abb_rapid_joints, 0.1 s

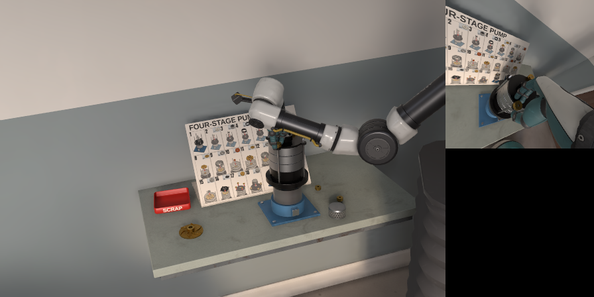R joints 38 -2 71 -41 -109 84, 531 -320 281, 1 0 -100, -11 -99 0, 25, tips 15 26 124, 24 67 125, 7 65 124, -10 40 66, -21 39 59. Torso joints 446. Base. Camera 259 943 880, 30 -85 -43, -95 -29 -9
MoveAbsJ [38.4,-2.0,71.1,-41.1,-108.9,83.6], vmax, fine, tool0;
g_MoveTo 25.4;
Set_thumb [15.1,25.9,124.4];
Set_index [23.7,67.5,125.4];
Set_middle [6.6,65.1,124.4];
Set_ring [-9.7,40.1,65.6];
Set_little [-21.0,39.4,59.1];
Set_torso [446.5];
Set_base [0.0,0.0,0.0];

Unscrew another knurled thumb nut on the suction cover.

MoveAbsJ [38.9,-1.9,70.1,-40.9,-109.8,84.9], vmax, fine, tool0;
g_MoveTo 27.0;
Set_thumb [15.8,26.0,124.5];
Set_index [24.3,67.6,125.2];
Set_middle [5.6,69.1,125.4];
Set_ring [-9.7,39.9,66.0];
Set_little [-21.2,38.6,59.9];
